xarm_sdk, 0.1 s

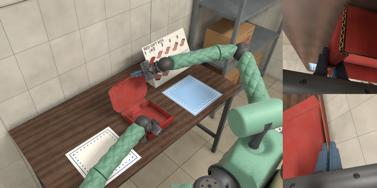R 838 -34 245, 65 65 -39, 52 0 85, 2. L 554 21 31, -1 -64 -76, 100 -1 0, 9. Base. Camera -81 777 1214, 53 -51 -68, -70 -72 0
right.set_servo_cartesian([838.2, -34.4, 245.0, 114.7, -19.7, 125.7])
right.set_gripper_position(17)
left.set_servo_cartesian([554.0, 21.0, 30.9, -179.9, 40.1, 89.6])
left.set_gripper_position(70)
base.move(0.0, 0.0, 0.0)

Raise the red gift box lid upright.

right.set_servo_cartesian([841.2, -34.8, 249.3, 123.4, -24.7, 122.2])
right.set_gripper_position(0)
left.set_servo_cartesian([554.2, 21.1, 30.9, -179.6, 40.1, 90.1])
left.set_gripper_position(2)
base.move(0.0, -0.2, 0.0)
